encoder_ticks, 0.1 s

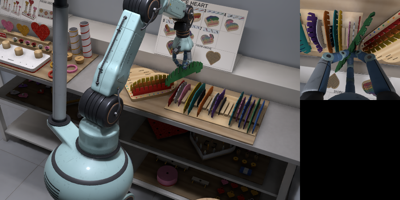R joints -18 23 89 -10 61 -66, 487 137 968, 0 -10 -99, 1 99 -10, 1, tips 0 -10 146, 6 5 145, -7 5 145. Torso joints 231. Base. Camera -546 -914 1906, 49 62 -61, 78 -62 0
1839,2314,3064,1935,2736,1299,1,0,-10,146,6,5,145,-7,5,145,231,0,0,2048

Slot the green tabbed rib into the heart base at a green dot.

1778,2319,3062,1940,2749,1419,0,0,0,141,-5,-3,138,3,-2,138,231,0,0,2048
